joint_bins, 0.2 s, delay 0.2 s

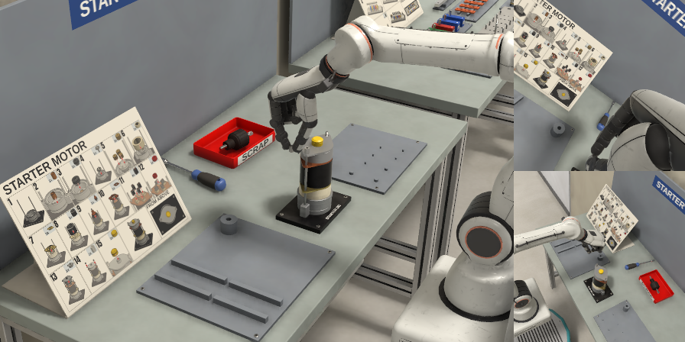R joints -2 -23 119 -17 55 -10, 506 33 245, 1 1 -100, 100 -2 1, 0, tips 22 53 176, 23 79 178, 9 64 89, -14 61 80, -31 59 73. Torso joints 437. Base. Camera -232 1410 1109, 44 -74 -51, -86 -52 0

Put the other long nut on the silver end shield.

158 134 124 151 132 85 0 128 128 128 128 128 128 128 128 128 128 128 128 128 128 128 128 128 128 128
